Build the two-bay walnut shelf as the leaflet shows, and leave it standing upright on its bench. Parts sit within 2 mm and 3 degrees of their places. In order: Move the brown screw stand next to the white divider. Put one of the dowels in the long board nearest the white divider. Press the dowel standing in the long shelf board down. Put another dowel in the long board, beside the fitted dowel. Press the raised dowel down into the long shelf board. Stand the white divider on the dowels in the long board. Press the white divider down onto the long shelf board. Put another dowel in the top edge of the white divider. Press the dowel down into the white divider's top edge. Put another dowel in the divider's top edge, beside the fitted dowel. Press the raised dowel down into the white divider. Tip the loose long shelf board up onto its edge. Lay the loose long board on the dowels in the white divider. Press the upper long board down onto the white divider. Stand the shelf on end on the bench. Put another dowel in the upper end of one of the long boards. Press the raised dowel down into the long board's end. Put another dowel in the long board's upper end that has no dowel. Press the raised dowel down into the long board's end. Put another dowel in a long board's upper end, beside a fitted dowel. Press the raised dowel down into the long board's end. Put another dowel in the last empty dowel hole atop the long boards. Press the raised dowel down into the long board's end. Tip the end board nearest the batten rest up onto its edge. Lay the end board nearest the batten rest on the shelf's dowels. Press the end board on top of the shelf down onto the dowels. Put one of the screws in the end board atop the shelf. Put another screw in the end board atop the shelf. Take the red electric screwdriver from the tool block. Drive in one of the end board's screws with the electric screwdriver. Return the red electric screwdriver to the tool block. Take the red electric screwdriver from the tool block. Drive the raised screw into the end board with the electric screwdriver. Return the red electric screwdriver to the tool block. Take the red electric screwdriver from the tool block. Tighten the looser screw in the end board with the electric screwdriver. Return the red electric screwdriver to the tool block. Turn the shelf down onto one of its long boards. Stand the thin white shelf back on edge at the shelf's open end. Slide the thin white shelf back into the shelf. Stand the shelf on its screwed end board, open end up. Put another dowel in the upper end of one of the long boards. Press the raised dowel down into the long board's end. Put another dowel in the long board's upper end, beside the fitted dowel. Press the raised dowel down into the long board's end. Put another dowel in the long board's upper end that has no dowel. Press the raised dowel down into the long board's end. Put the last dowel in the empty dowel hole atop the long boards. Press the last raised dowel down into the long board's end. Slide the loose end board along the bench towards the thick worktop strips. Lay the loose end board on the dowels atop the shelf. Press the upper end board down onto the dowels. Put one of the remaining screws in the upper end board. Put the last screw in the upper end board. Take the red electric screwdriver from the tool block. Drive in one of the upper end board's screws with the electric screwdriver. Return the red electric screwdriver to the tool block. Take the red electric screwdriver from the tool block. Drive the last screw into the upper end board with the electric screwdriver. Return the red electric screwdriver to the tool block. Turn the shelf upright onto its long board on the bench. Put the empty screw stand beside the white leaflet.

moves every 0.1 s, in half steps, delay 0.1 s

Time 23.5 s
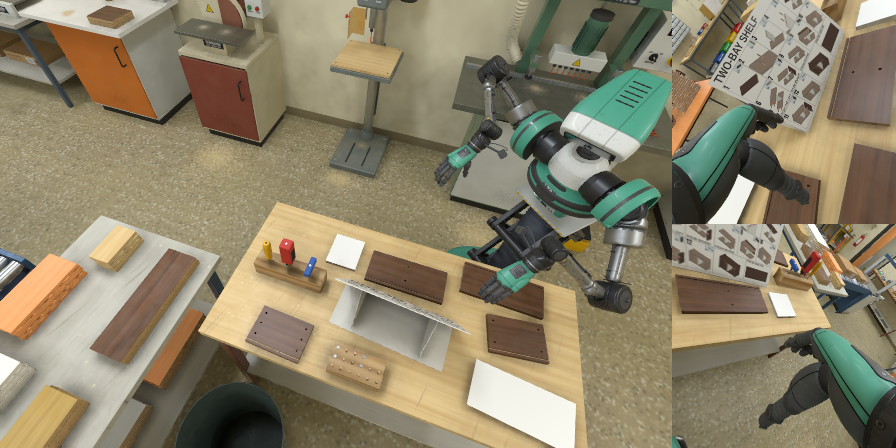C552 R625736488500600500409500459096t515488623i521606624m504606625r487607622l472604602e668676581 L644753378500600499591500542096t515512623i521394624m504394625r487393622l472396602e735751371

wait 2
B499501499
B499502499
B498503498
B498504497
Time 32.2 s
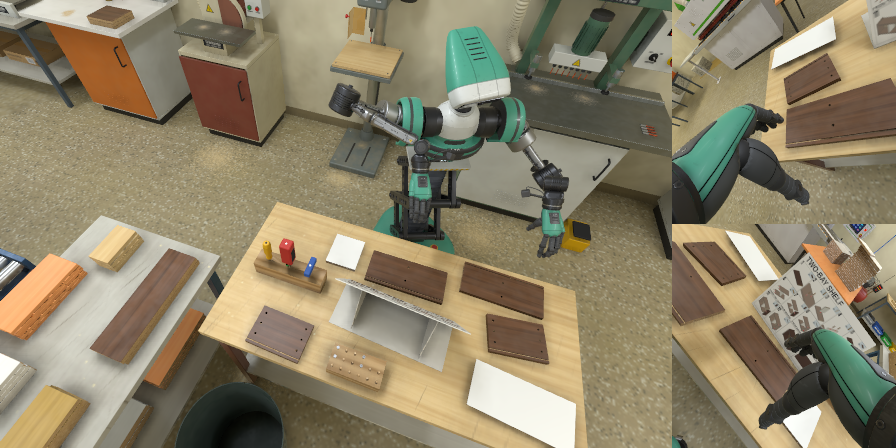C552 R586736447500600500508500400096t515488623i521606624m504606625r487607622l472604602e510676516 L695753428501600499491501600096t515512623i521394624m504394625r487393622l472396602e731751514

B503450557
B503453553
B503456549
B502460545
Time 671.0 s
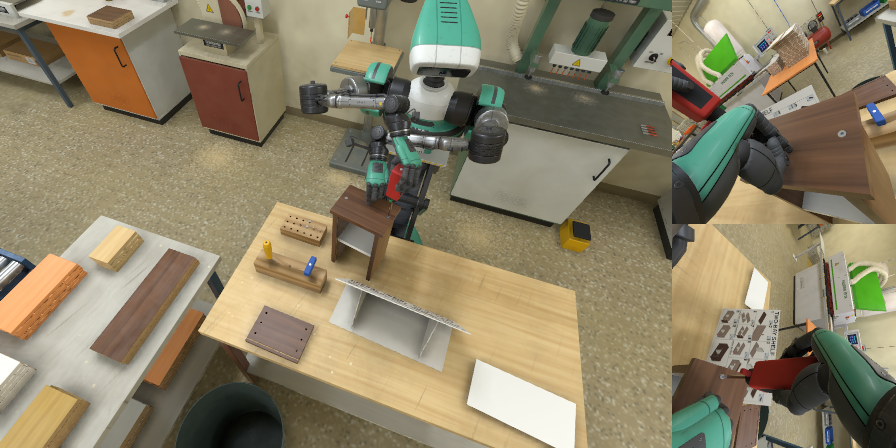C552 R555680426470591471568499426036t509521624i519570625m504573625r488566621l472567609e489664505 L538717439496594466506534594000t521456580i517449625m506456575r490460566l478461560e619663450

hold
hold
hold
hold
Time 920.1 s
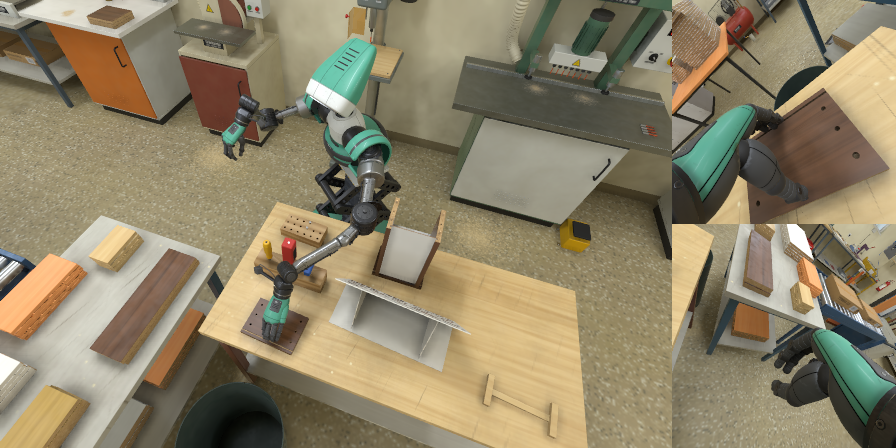C552 R406745525497600498429497430016t515531625i524562626m506562625r490540566l479539559e427757603 L458790362500600499537501593096t516508623i521394624m505397627r488393622l472396602e535737437

L500430500m499496499
L500420500t500502500
L500412500
L500410500
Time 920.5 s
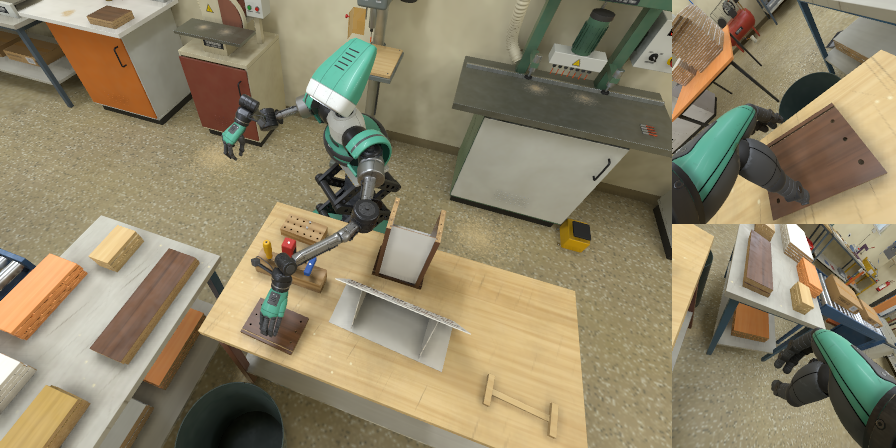C552 R406745525497600498429497430016t515531625i524562626m506562625r490540566l479539559e427757603 L458774362500600500537500593096t515512623i521394624m504394626r488393622l472396602e535732437

L500424500
L500446500
L500472500
hold
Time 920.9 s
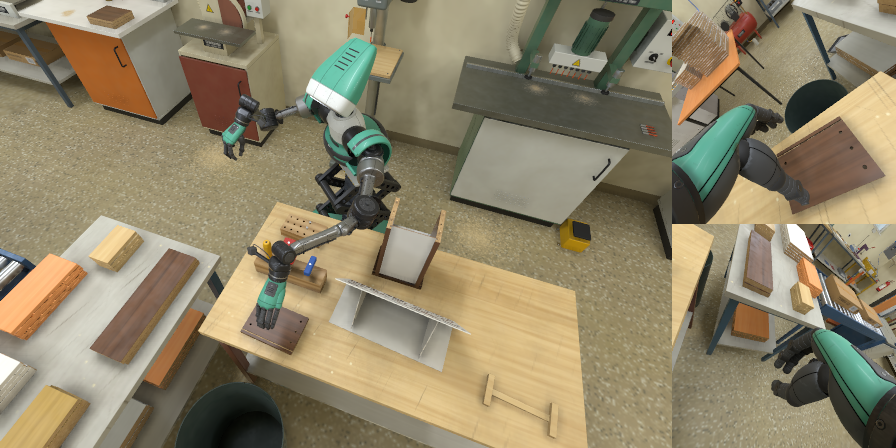C552 R406745525497600498429497430016t515531625i524562626m506562625r490540566l479539559e427757603 L458760362500600500537500593096t515512623i521394624m504394626r488393622l472396602e533728437

hold
hold
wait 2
B502498500
B505495500
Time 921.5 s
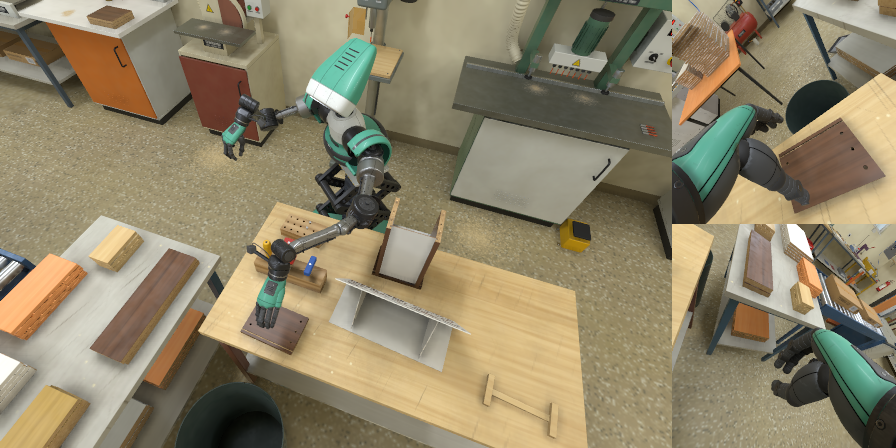C552 R406745525497600498429496430016t515531625i524562626m506562625r490540566l479539559e426757603 L458760362500600500537500593096t515512623i521394624m504394626r488393622l472396602e532728437

B509491500
B512487500
B516484500
B519481500
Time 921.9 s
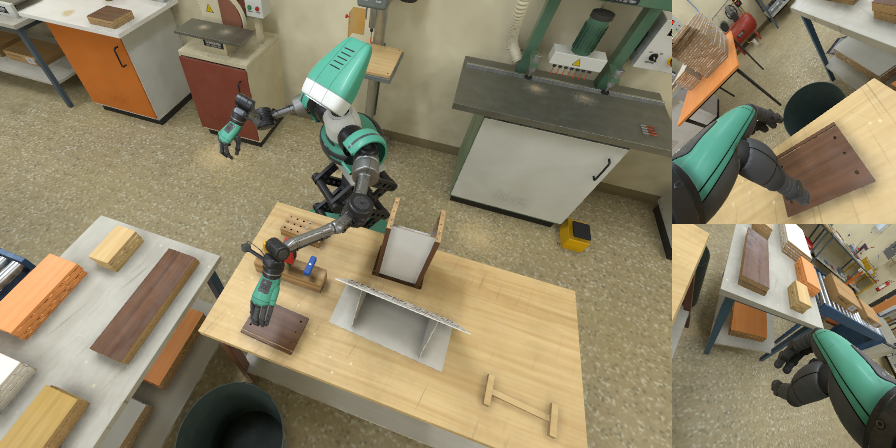C552 R399745527497600498429497430016t515531625i524562626m506562625r490540566l479539559e420757606 L451760364500600500537500593096t515512623i521394624m504394626r488393622l472396602e526728439

B523477500
B526474500
B529471500
B531469500
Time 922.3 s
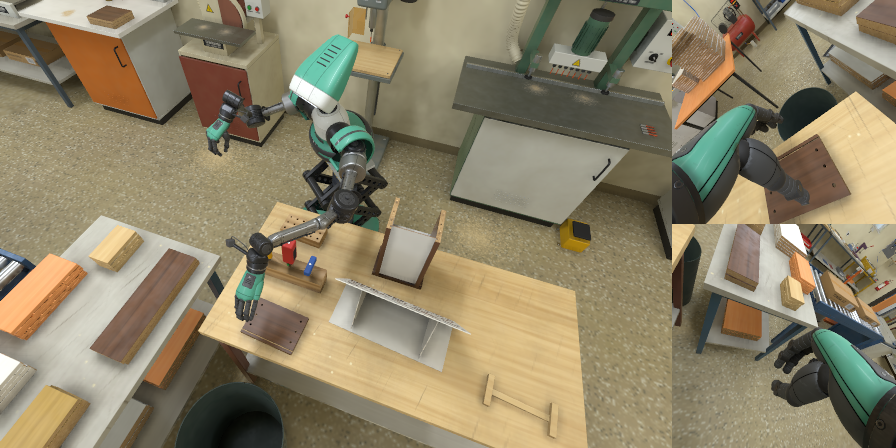C552 R385745532497600498429497430016t515531625i524562626m506562625r490540566l479539559e405757610 L437760369500600500537500593096t515512623i521394624m504394626r488393622l472396602e511728444

B533466500
B535464500
B537463500
B538462500
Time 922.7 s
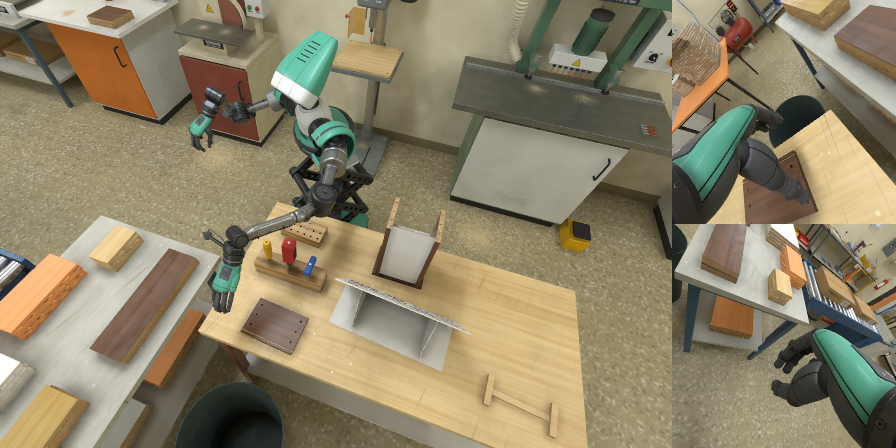C552 R365745539497600498429496430016t515531625i524562626m506562625r490540566l479539559e385757617 L417760376500600500537500593096t515512623i521394624m504394626r488393622l472396602e491728451

L500500500 B539460500
B540459500
B541459500
B541459500
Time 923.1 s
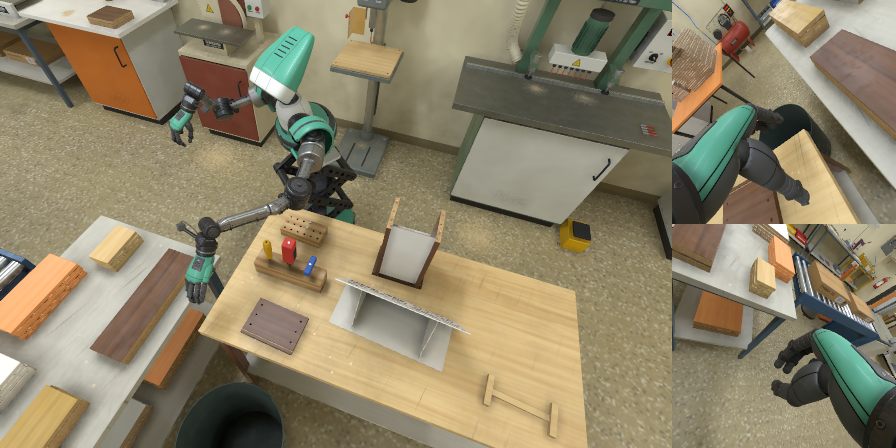C552 R342745547497600498429497430016t515531625i524562626m506562625r490540566l479539559e362757625 L394760384500600500537500593096t515512623i521394624m504394626r488393622l472396602e469728459

B540459500
B539460499
B538461500
B537463500
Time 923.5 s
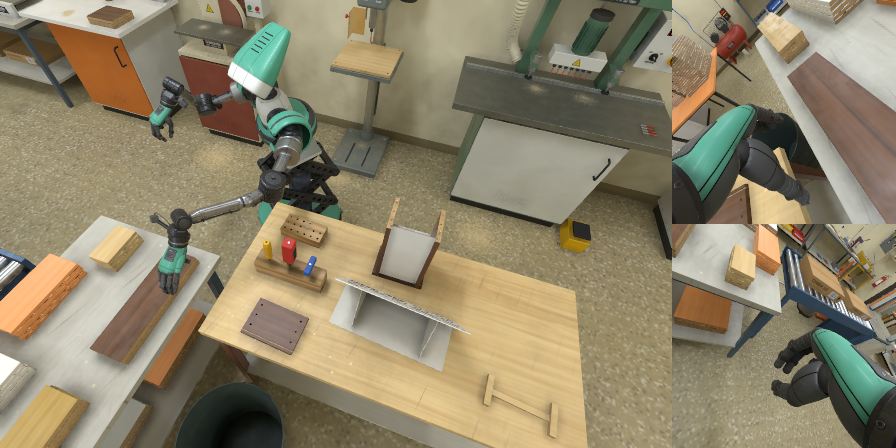C552 R319745555497600498429497430016t515531625i524562626m506562625r490540566l479539559e340757633 L371760392500600500537500593096t515512623i521394624m504394626r488393622l472396602e446728466

B535465500
B533467500
B531468500
B529471500
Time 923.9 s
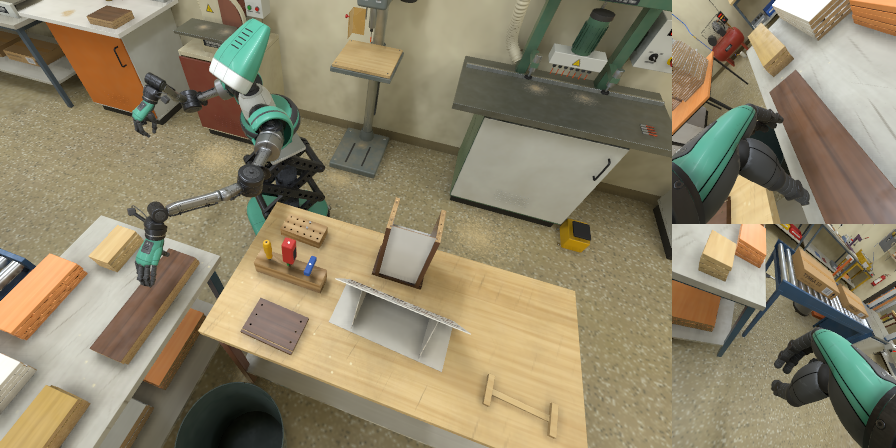C552 R300745561497600498429497430016t515531625i524562626m506562625r490540566l479539559e321757639 L352760398500600500537500593096t515512623i521394624m504394626r488393622l472396602e427728473

B526474500
B522477500
B519480500
B516484500
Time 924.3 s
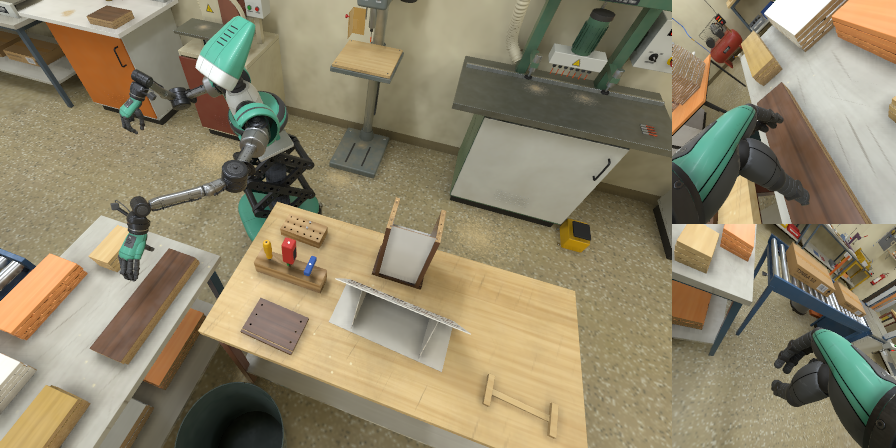C552 R286745566497600498429497430016t515531625i524562626m506562625r490540566l479539559e307757644 L339760403500600500537500593096t515512623i521394624m504394626r488393622l472396602e413728478

B513488500
B509491500
B505495500
hold
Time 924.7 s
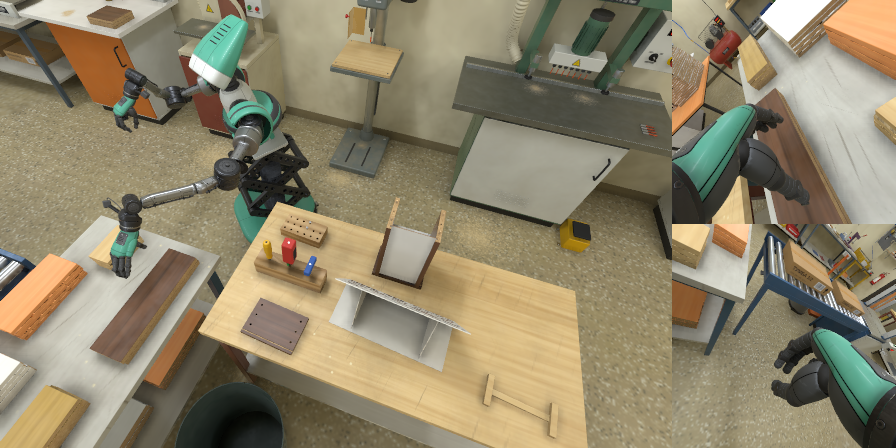C552 R281745567497600498429497430016t515531625i524562626m506562625r490540566l479539559e302757646 L333760404500600500537500593096t515512623i521394624m504394626r488393622l472396602e408728479

hold
hold
hold
hold
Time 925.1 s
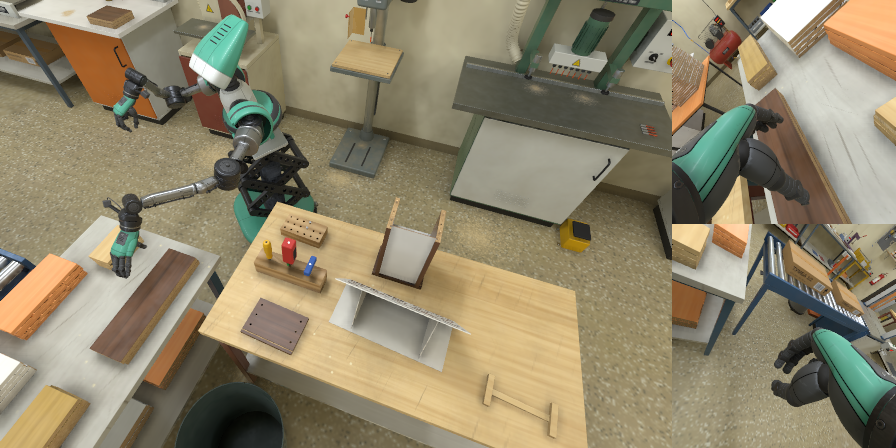C552 R281745567497600498429497430016t515531625i524562626m506562625r490540566l479539559e302757646 L333760404500600500537500593096t515512623i521394624m504394626r488393622l472396602e408728479

Lt502499501i500499500
Lt527482503i501492497m500494499r500498500
Lt553452493i503477487m500483496r499489496l498497498
Lt556424473i505469479m500467488r497475488l495492495
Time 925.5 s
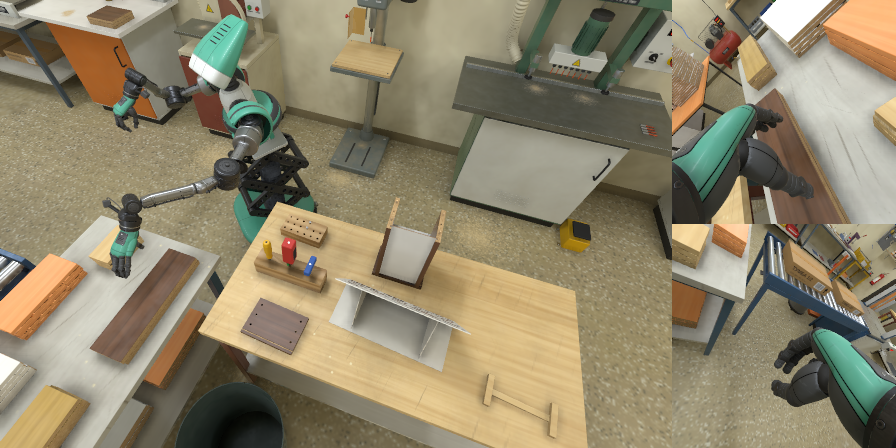C552 R281745567497600498429497430016t515531625i524562626m506562625r490540566l479539559e302757646 L333760404500600500537500593094t544495625i522386621m504386624r487390621l471396602e408728479

Lt525412455i505472478m501463481r496471483l491486488
Lt491429459i503483484m501476485r497480487l491484485
Lt479459475m500490491r498490492l493490490
Lt489487492i500500499m500496495r499495495
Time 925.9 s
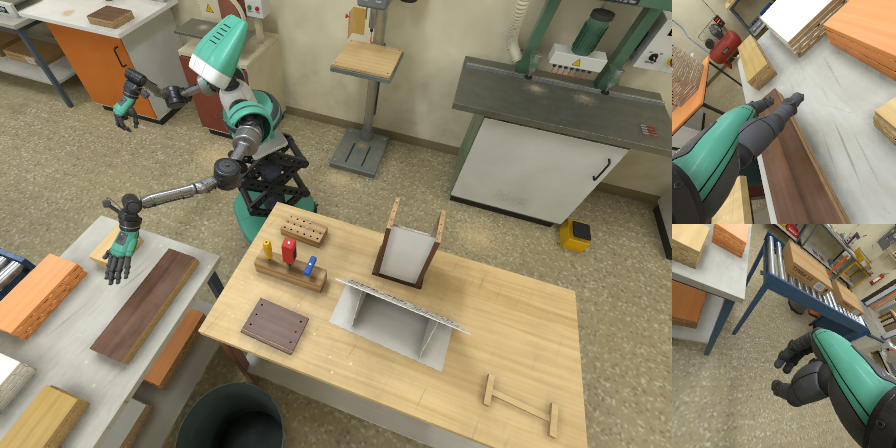C552 R281745567497600498429497430016t515531625i524562626m506562625r490540566l479539559e302757646 L333760404500600500537500593032t565402577i526361602m505351607r483361604l462382591e408728479

Lt494502504i495514512m499513509r499502501
Lt493517511i491544525m499558520r501538518l501514509
Lt483531512i492573521m501596495r505584506l508553513
Lt473542503i497573508m502585460r507590469l515577487
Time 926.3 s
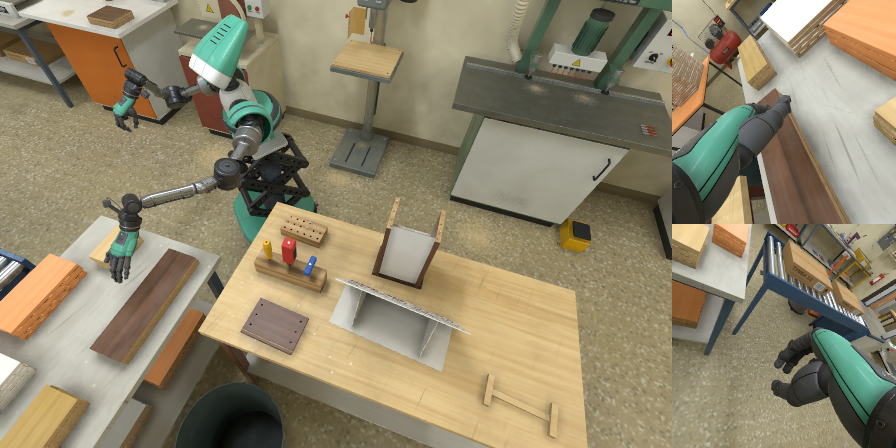C552 R281745567497600498429497430016t515531625i524562626m506562625r490540566l479539559e302757646 L333760404500600500537500593000t552415588i517404627m505411624r485402621l464401602e408728479

Lt471539494i500547498m501546454r505558446l514561460
Lt479527493m501512475l511526459
Lt489513497i500505499m501502493l504503479
Lt497503498m501501495l501500494
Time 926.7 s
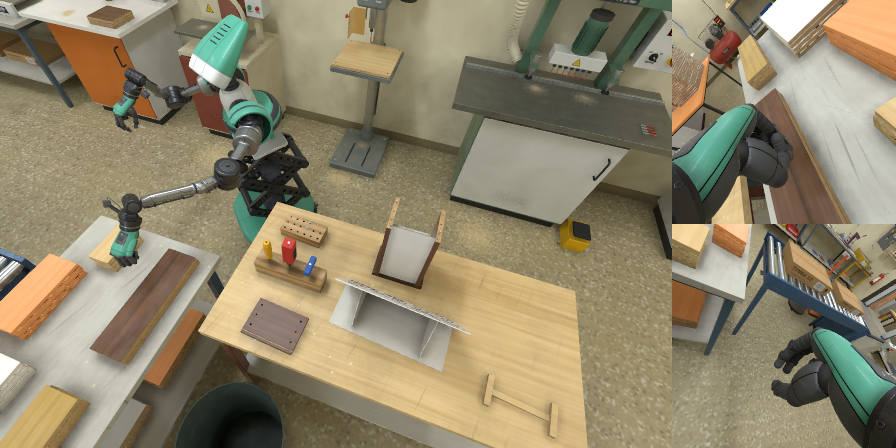C552 R281745567497600498429497430016t515531625i524562626m506562625r490540566l479539559e302757646 L333760404500600500537500593000t524454582i517450625m506456579r490460567l478461562e408728479

L509498493500498500500t497502498i500502499l500500498
L527498477496490499500t498502499m500500497
L552498458494480499500t498501499i500501500
L574500443492474499500
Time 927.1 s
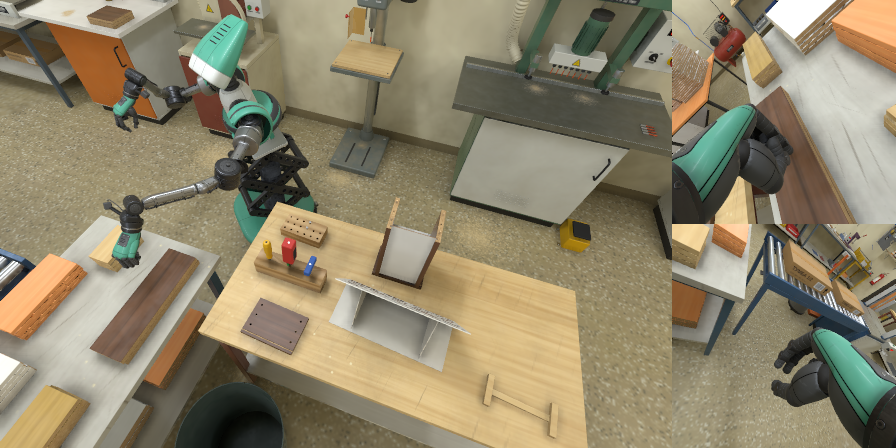C552 R281745567497600498429497430016t515531625i524562626m506562625r490540566l479539559e302757646 L339760400501600498530502595000t521456581i517452624m506456574r490460567l478461560e410728479

L587500435492470497500
L595500438490468497500
L598498442490466497500
L602498447490466497500
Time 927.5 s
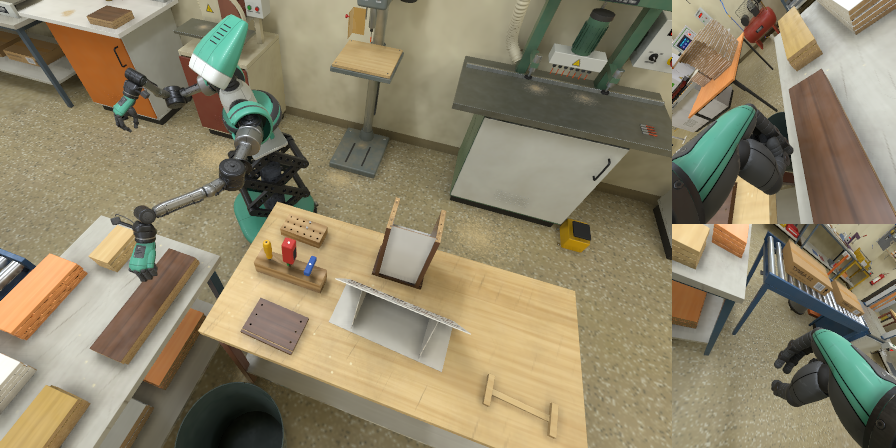C552 R281745567497600498429497430016t515531625i524562626m506562625r490540566l479539559e302757646 L359760386504600492507508599000t521456581i517452625m506456574r490460567l478461560e414728479

L602500449490468497500
L601500451490468497500
L603500453490468497500
L605498455488468496500
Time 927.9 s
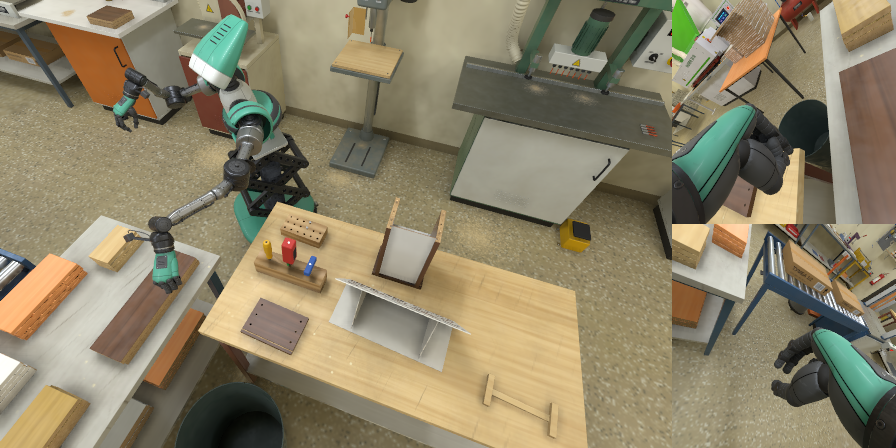C552 R281745567497600498429497430016t515531625i524562626m506562625r490540566l479539559e302757646 L381760376508599487484514598000t521456581i517452625m506456574r490460567l478461560e418728478

L606498460488466496500
L607498466490466499500
L610500476490468497500
L613500487490468497500
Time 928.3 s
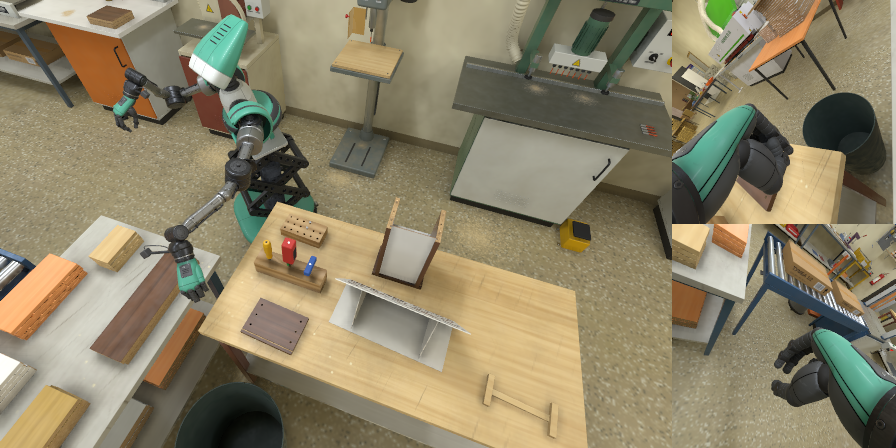C552 R281745567497600498429497430016t515531625i524562626m506562625r490540566l479539559e302757646 L404760368513598483461521590000t521456581i517452625m506456574r490460567l478461560e420727478

L613502497490468497500
L612502505490466497500
L611508515490466497500
L605522526490468497500
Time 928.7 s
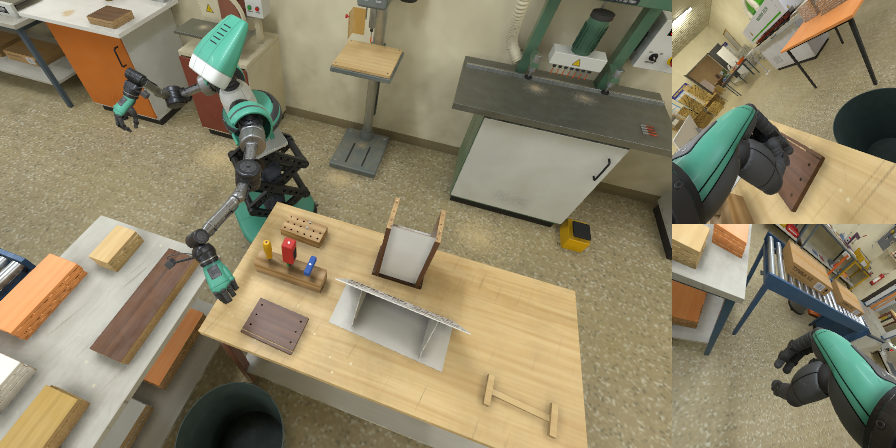C552 R281745567497600498429497430016t515531625i524562626m506562625r490540566l479539559e302757646 L428761369520596479441528576000t521456581i517452625m506456574r490460567l478461560e431729479

L592540536492470497500
L567558545494474497500
L543568544496478499500
L522568531498486500500
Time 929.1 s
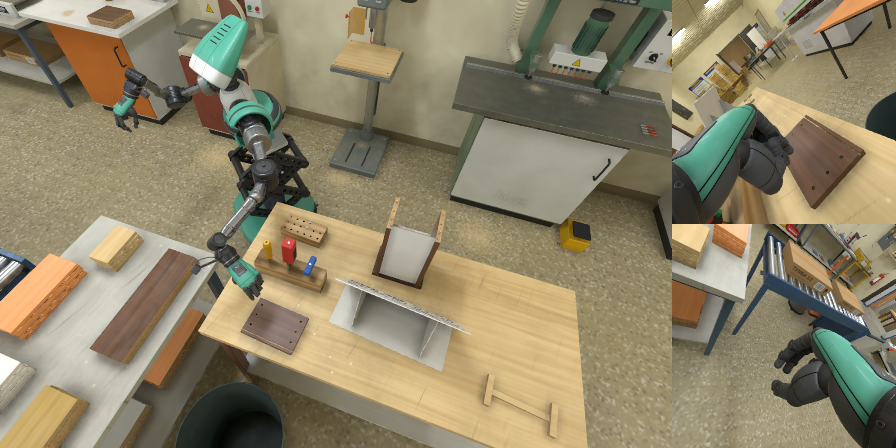C552 R281745567497600498429497430016t515531625i524562626m506562625r490540566l479539559e302757646 L444772377526594478429534561000t521456581i517452625m506456574r490460567l478461560e445731483

L510564517500494500500
L503558506500498500500
L502544502
L500522500
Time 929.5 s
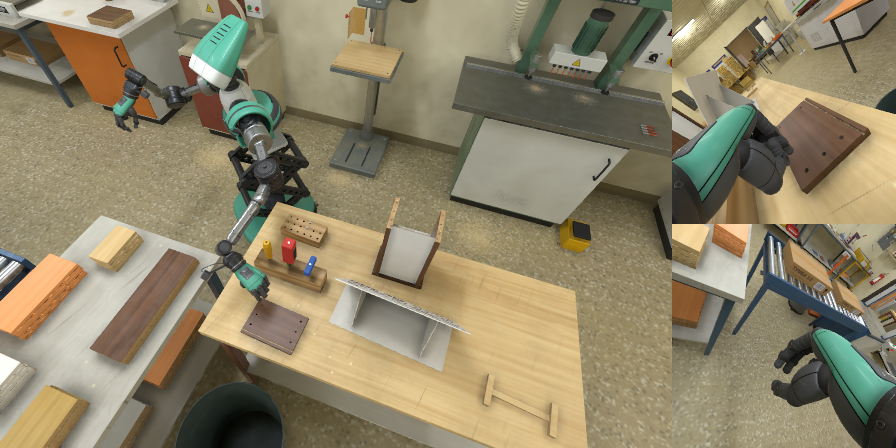C552 R281745567497600498429497430016t515531625i524562626m506562625r490540566l479539559e302757646 L445784379527594478427535559000t521456581i517452625m506456574r490460567l478461560e446732483

hold
hold
L499520506
L501540510
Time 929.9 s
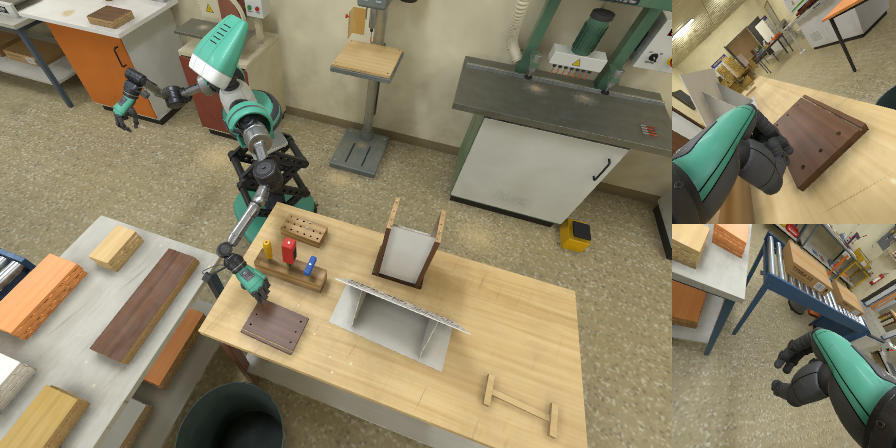C552 R281745567497600498429497430016t515531625i524562626m506562625r490540566l479539559e302757646 L445786380527594478427534559000t521456581i517452625m506456574r490460567l478461560e446732483

L501542508
L501532506
L499526504
L500522502
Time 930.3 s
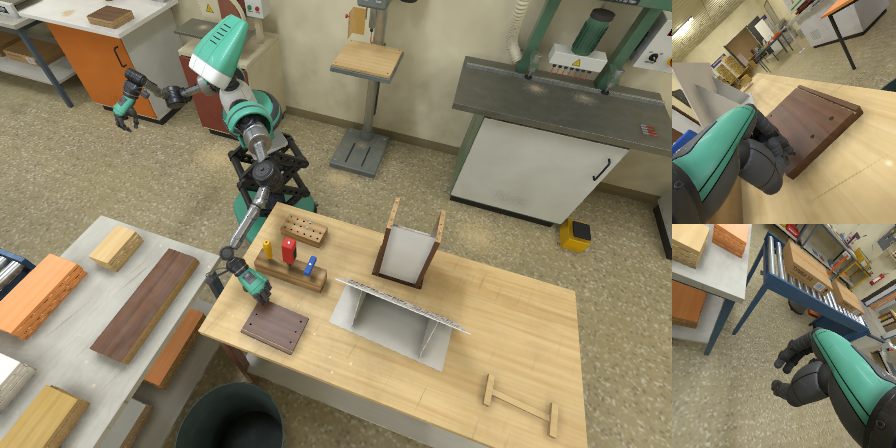C552 R281745567497600498429497430016t515531625i524562626m506562625r490540566l479539559e302757646 L445794381527594478427535559000t521456581i517452625m506456574r490460567l478461560e445733483

L500514502
hold
hold
hold
L496514503i500502499
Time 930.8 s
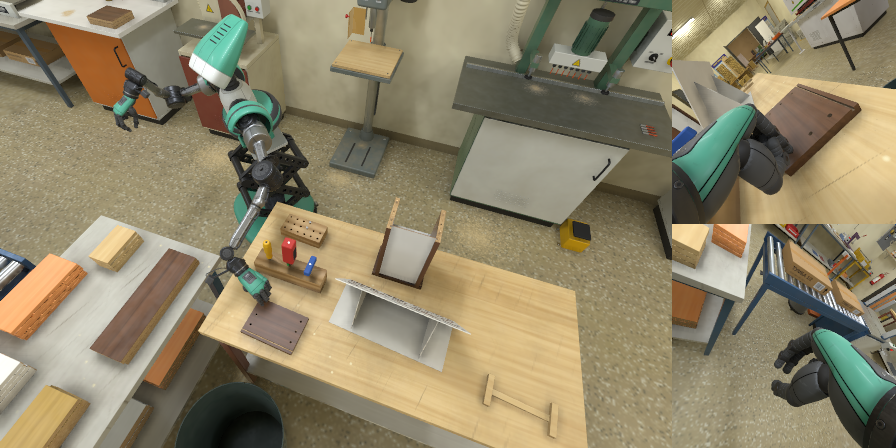C552 R281745568497600498429496430016t515531625i524562626m506562625r490540566l479539559e302757646 L445794381527594477427535559000t521456581i517451625m506456574r490460567l478461560e445733483

L489512509i500503499
L484512512504500501500i500503499
L480512515i501508498
L475510521i501510497
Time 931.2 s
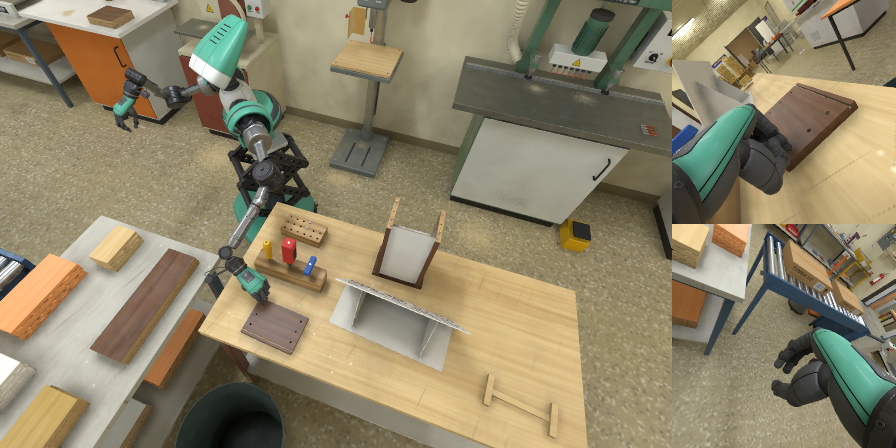C552 R281745567497600498429497430016t515531625i524562626m506562625r490540566l479539559e302757646 L443794383527594478427535559000t521456581i516445627m506456574r490460567l478461560e446733483

L469510524i501511497
L467510524i502513496
L465510524i502514496
L465510524i502512496
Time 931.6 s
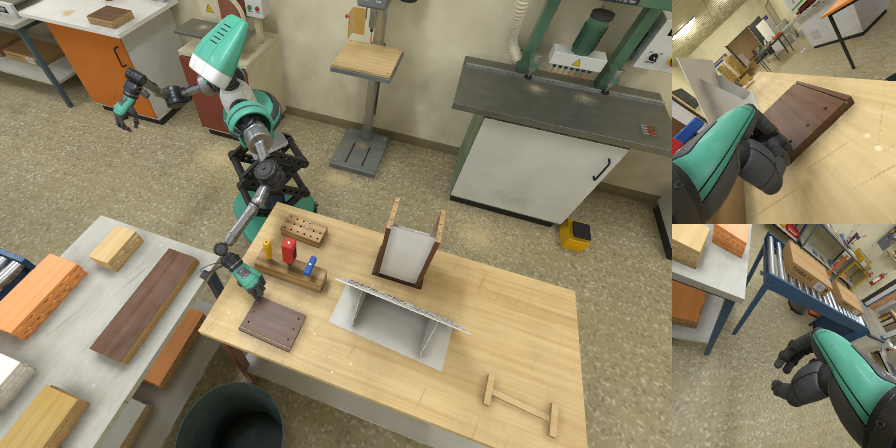C552 R281745567497600498429496430016t515531625i524562626m506562625r490540566l479539559e302757646 L437794388527594477427535558000t521456581i516446626m506456574r490460567l478461560e447732484

L465510524i502512496
L467510524i502513496
L467512524
L467510524i502515495
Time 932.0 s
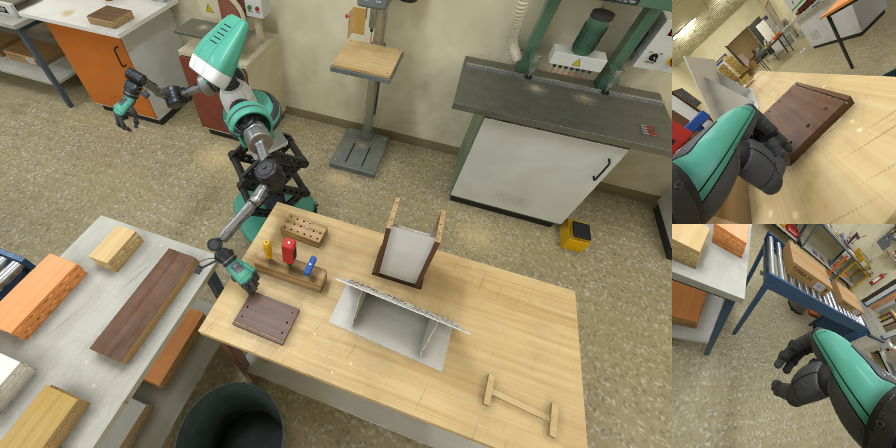C552 R281745567497600498429496430016t515531625i524562626m506562625r490540566l479539559e302757646 L431794392527594477427535558000t521456581i517448626m506456574r490460567l478461560e448732484

L465510524i502513495
L465512524i502513495
L465512524i502513495
L465512524i503514494
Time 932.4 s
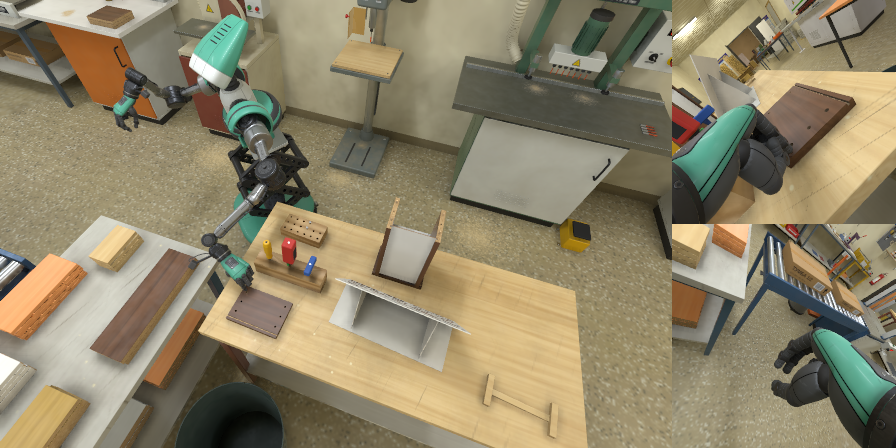C552 R281745568497600498429496430016t515531625i524562626m506562625r490540566l479539559e302757646 L425794397527594477427535558000t521456581i517450625m506456574r490460567l478461560e447732484

L465512524
L464512526i502513495
L465514524
L469508520i498500500
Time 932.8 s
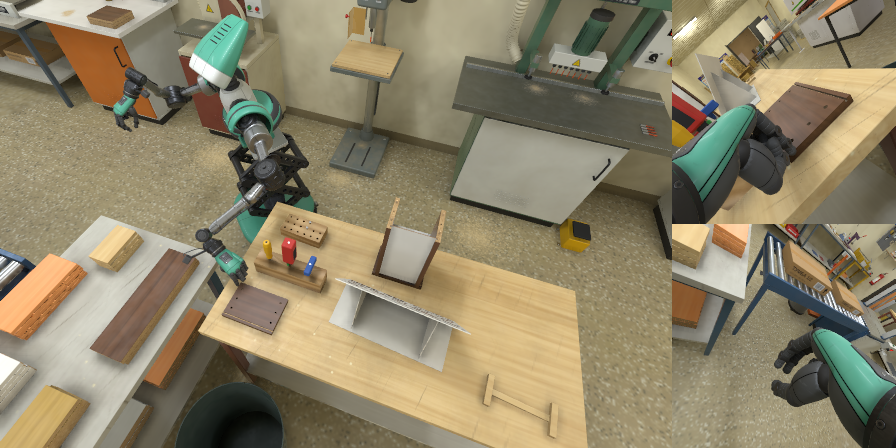C552 R281745568497600498429497430016t515531625i524562626m506562625r490540566l479539559e302757646 L418795402526594478427535559000t521456580i521461621m506456574r490460567l478461560e446733483

L471498522i498497501
L473496523i498496502
L475498521i499496502
L484500512i499495502
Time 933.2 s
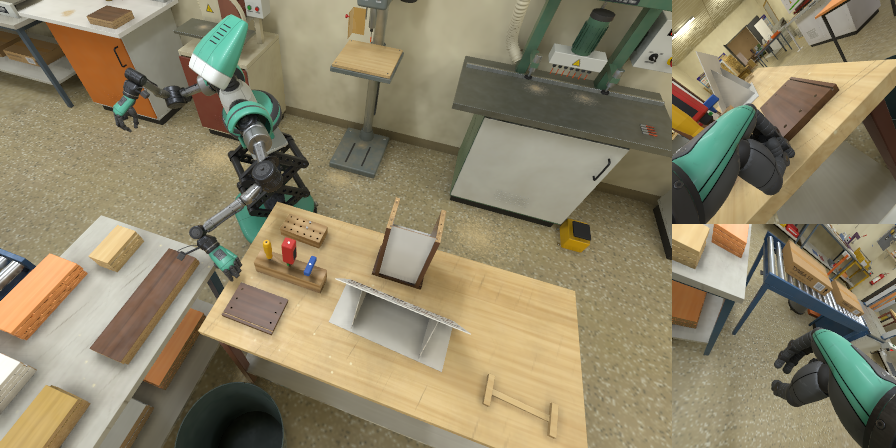C552 R281745567497600498429496430016t515531625i524562626m506562625r490540566l479539559e302757646 L412795407526594478427534559000t521456580i519457623m506456574r490460567l478461560e444733483

hold
Li499498501
hold
hold
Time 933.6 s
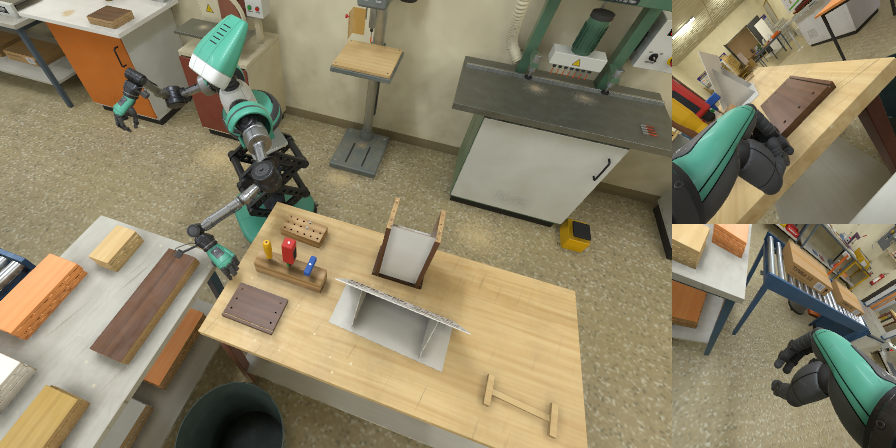C552 R281745567497600498429497430016t515531625i524562626m506562625r490540566l479539559e302757646 L411796408526594478427534559000t521456580i518453624m506456574r490460567l478461560e444733483

hold
hold
hold
L502500500
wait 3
L509486491
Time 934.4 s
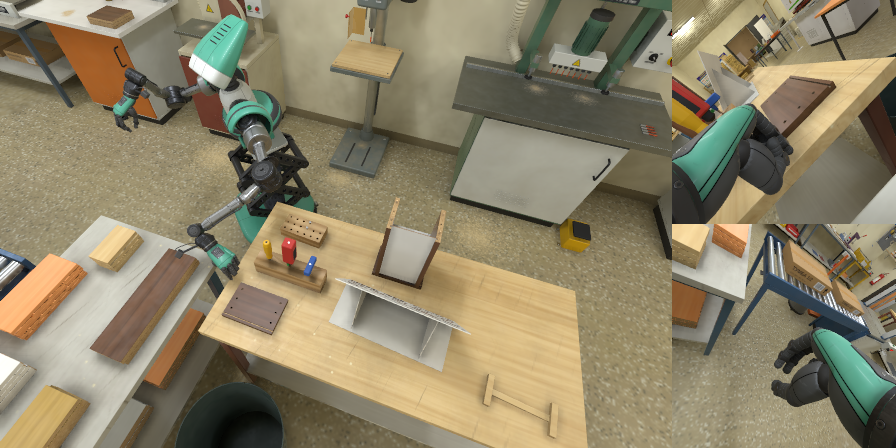C552 R281745567497600498429497430016t515531625i524562626m506562625r490540566l479539559e302757646 L411796408526594478427534559000t521456580i517452625m506456574r490460567l478461560e444733483

L520472483
L531472476
L536482471
L536492469
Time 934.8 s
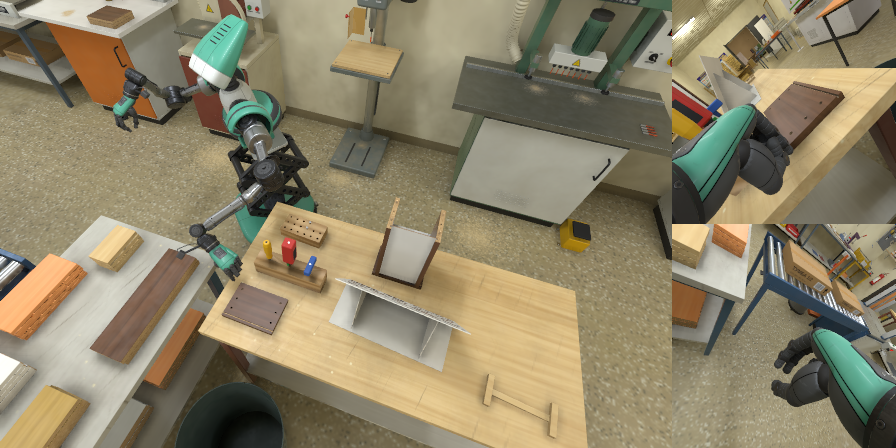C552 R281745567497600498429497430016t515531625i524562626m506562625r490540566l479539559e302757646 L416791403526594479427534559000t521456580i517452625m506456574r490460567l478461560e447732483

L536500469
L532504474
L525508479
L516512488
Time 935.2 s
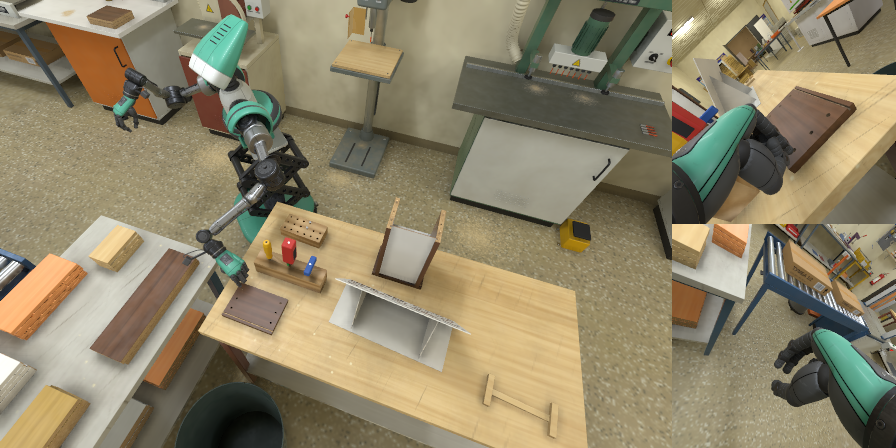C552 R281745567497600498429497430016t515531625i524562626m506562625r490540566l479539559e302757646 L423792397526594479427534559000t521456580i517452625m506456574r490460567l478461560e447732484

L504518497
L500520500
L500518502
L500518500i500501500
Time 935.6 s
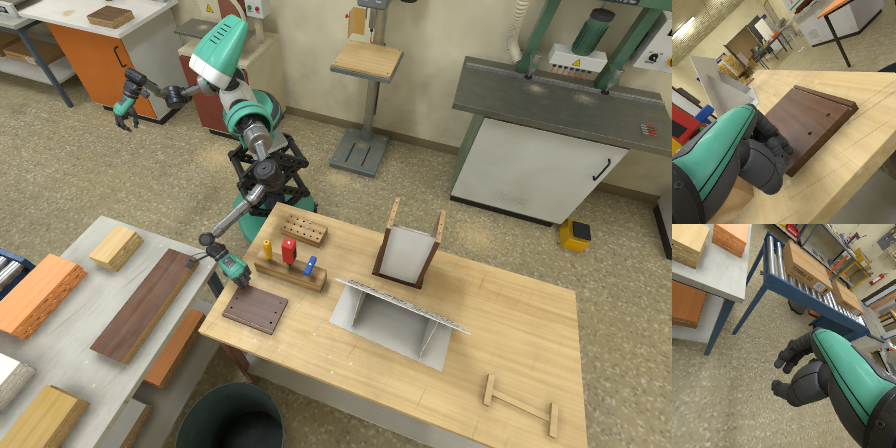C552 R281745568497600498429496430016t515531625i524562626m506562625r490540566l479539559e302757646 L424794397526594478427535559000t521456580i517451625m506456574r490460567l478461560e446732483

hold
hold
Li500501500
L500516500
L496516503
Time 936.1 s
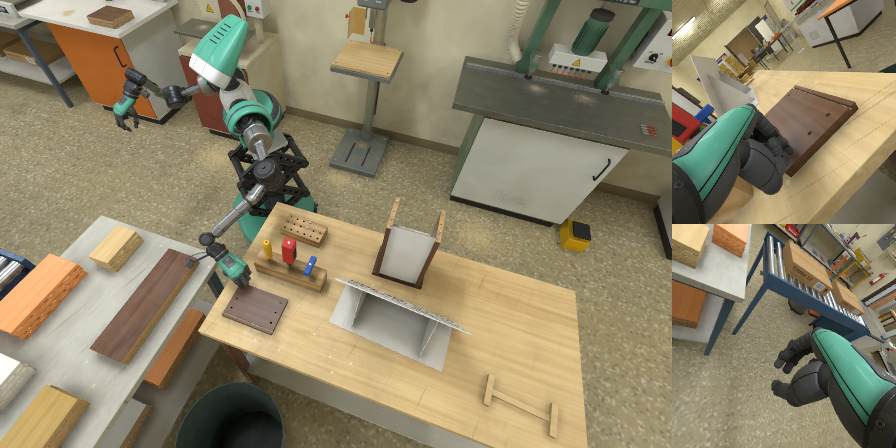C552 R281745568497600498429496430016t515531625i524562626m506562625r490540566l479539559e302757646 L424794397527594477427535559000t521456580i517452625m506456574r490460567l478461560e446732483

L493516507
L490516513
L488516517
L485514518i501506498
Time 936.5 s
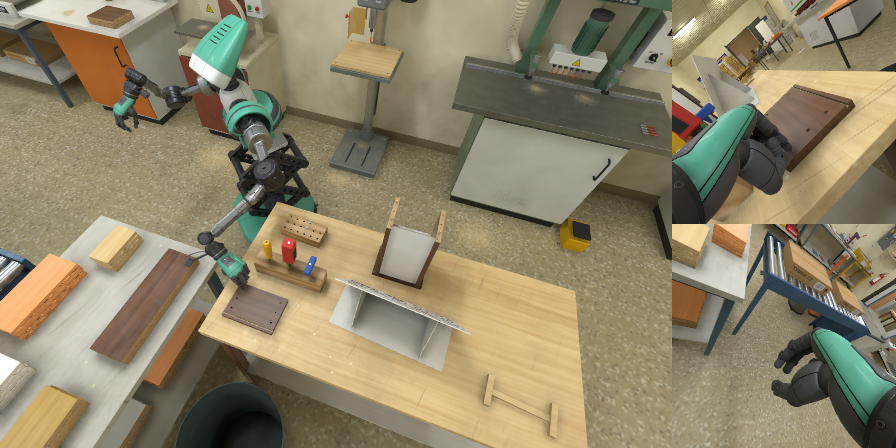C552 R281745567497600498429497430016t515531625i524562626m506562625r490540566l479539559e302757646 L422794398527594477427535558000t521456580i516445627m506456574r490460567l478461560e447732483

L481514520i502511497
L479514519i502514496
L479514519i502516495
L479514519i502516495
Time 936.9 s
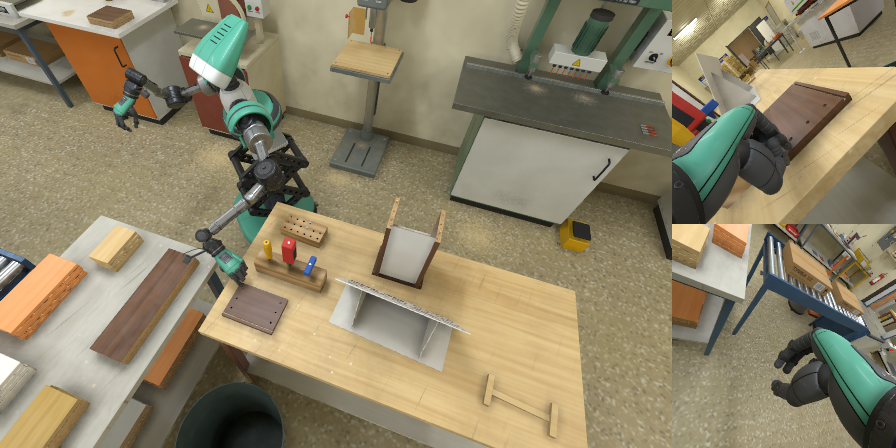C552 R281745568497600498429496430016t515531625i524562626m506562625r490540566l479539559e302757646 L419794402527593477427536558000t521456580i516444627m506456574r490460567l478461560e447732483

L477514519i503516495
L477514519i503517494
L482508516i501506498
L483498518i499498501
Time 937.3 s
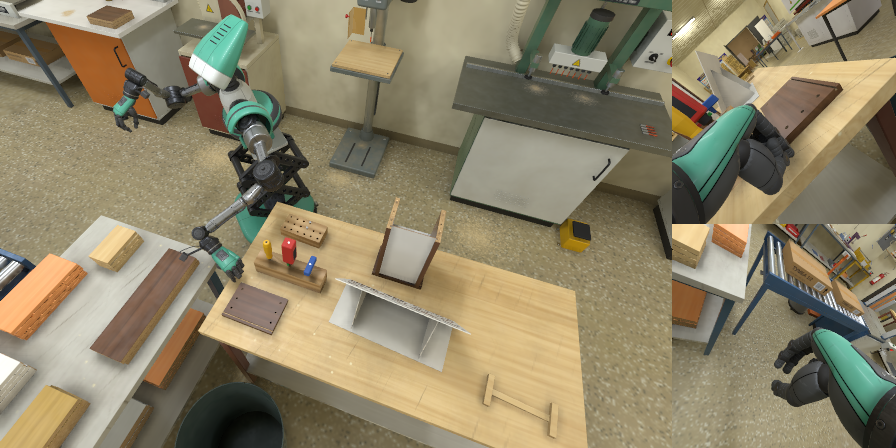C552 R281745567497600498429497430016t515531625i524562626m506562625r490540566l479539559e302757646 L414796406527594478427534559000t521456580i518459622m506456574r490460567l478461560e446733483

L485498518
L483498518i500497501
L486500514i500498501
L491500509
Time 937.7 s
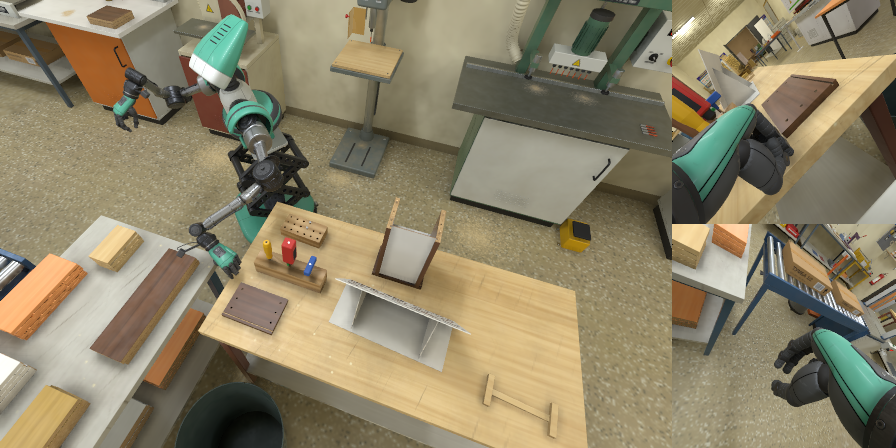C552 R281745567497600498429497430016t515531625i524562626m506562625r490540566l479539559e302757646 L411796409526594478427534559000t521456580i518454624m506456574r490460567l478461560e445733483

Li499498501
hold
hold
L500480500
L500458500
